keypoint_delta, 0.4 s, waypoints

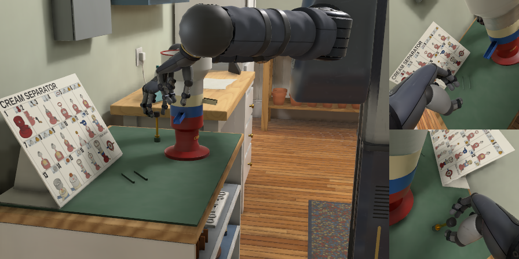R -133 403 1648, 0 100 0, -79 0 -61, 35, tips 15 22 124, 24 72 125, 6 72 125, -10 40 66, -22 39 60. L -46 269 1241, 0 100 0, 79 0 -61, 23, tips 15 -28 124, 24 -66 125, 7 -66 125, -10 -40 66, -21 -38 59. Base. Camera 517, 0 27 96, 100 0 0

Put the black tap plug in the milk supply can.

R500500500474500480526500521t501515498i500489500m500489499r500500499l500500499 L500500500503500497496500502t500500500m500500500r500500500l501500500 B500500500
